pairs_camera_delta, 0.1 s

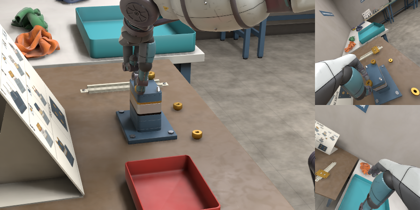R 56 -595 1699, -1 92 40, -99 4 -12, 119, tips 21 -14 152, 30 130 154, 6 130 155. L -44 -51 1228, 0 92 39, 34 37 -86, 8, tips 19 -38 152, 24 -76 154, 8 -55 83. Camera 585, 1 -92 -40

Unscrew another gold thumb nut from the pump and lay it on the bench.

R: position x=+0 y=+0 z=+0 rotation rx=+0.1 ry=+0.0 rz=+0.0 | L: position x=+0 y=+1 z=+0 rotation rx=+0.7 ry=-16.3 rz=-6.3 grip=-8 thumb thumb_x=+6 thumb_y=-15 thumb_z=-4 index index_x=+2 index_y=+15 index_z=-5 middle middle_x=+0 middle_y=+0 middle_z=-4
